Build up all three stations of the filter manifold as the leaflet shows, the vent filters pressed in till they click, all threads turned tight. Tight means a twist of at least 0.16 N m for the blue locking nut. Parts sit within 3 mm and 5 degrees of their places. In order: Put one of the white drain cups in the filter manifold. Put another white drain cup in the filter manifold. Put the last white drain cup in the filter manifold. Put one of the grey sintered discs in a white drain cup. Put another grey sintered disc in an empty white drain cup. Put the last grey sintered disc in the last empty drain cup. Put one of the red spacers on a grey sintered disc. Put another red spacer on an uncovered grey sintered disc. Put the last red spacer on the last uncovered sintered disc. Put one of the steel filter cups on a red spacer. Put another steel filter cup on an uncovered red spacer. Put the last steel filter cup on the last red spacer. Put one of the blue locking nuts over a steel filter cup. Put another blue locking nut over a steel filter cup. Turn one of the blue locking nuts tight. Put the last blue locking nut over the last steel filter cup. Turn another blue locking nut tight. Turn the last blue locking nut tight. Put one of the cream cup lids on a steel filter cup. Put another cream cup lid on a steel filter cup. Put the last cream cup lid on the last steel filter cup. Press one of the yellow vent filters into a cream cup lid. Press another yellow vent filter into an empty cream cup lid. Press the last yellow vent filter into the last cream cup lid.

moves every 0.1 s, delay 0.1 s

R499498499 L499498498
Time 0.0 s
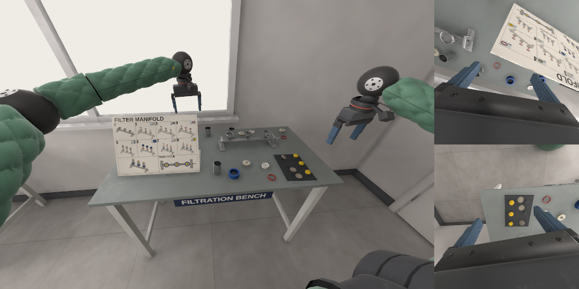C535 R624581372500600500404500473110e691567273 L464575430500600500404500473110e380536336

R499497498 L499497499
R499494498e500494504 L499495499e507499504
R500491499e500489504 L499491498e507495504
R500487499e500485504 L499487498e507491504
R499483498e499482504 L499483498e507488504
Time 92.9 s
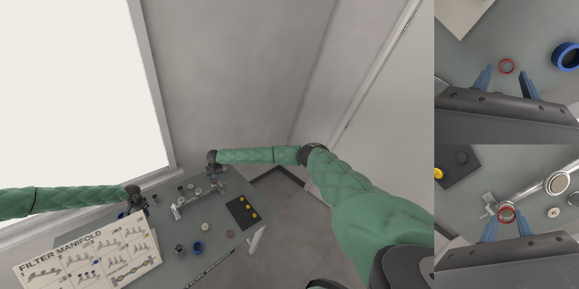C535 R497697417500600500404500474037e607599368 L388721372500600500407500536056e335581292

R501510500 L501511499
R501507499 L501509498
R501504499 L500505498500500500460
L500501499500501500460
L501500499500501500460
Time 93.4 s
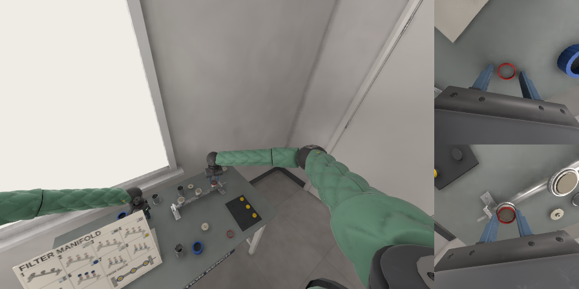C535 R497701418500600500404500474037e605602368 L388727372500600500407500536056e337585294

L501499500500500500460
L501499500500500500490
L501499499500500500490
L501499499500500500490
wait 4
R500503499
hold
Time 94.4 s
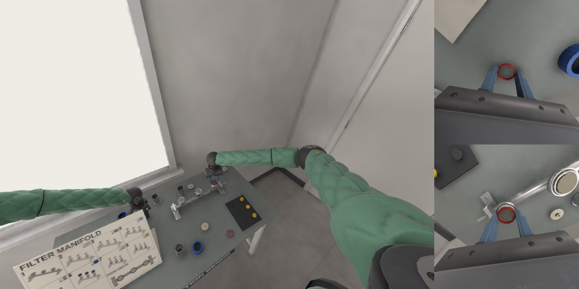C535 R496701419500600500404500474037e605602368 L388727372500600500407500537037e337585294

hold
R500503499
R500503498501499500500
Re493501502
R501503497500500500500
R502503497
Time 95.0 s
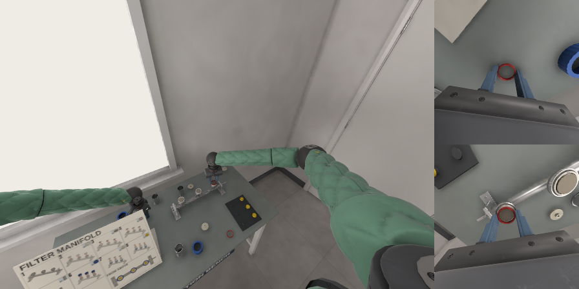C535 R496701419500600501404500473037e604601368 L388727372500600500407500537037e337585294

R502503498
hold
R502503499
hold
R502503500
R501503500
hold
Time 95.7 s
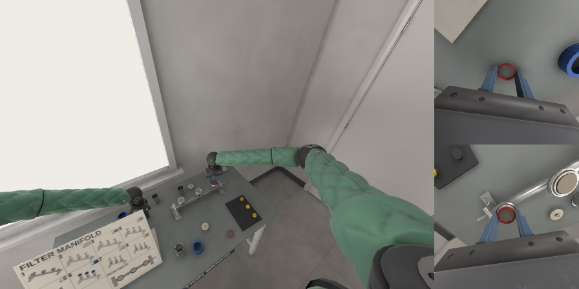C535 R497701419500600500404500473037e605601368 L388727372500600500407500537037e337585294

R501503499
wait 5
R500503499
R500503500
R499503499
hold
R500503498
R501503497
